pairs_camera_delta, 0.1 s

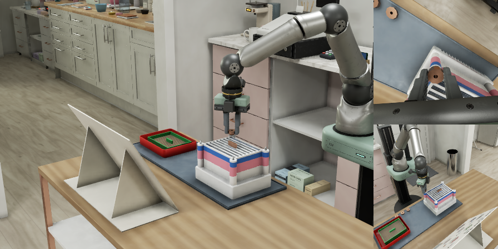R 153 19 1820, 3 94 33, 94 9 -34, 24. Base. Camera 771, -2 -94 -33

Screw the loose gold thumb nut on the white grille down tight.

position x=+0 y=+0 z=+0 rotation rx=+0.6 ry=+20.4 rz=+6.6 grip=-24 | base forward=+0 left=+0 turn_left=+0.0
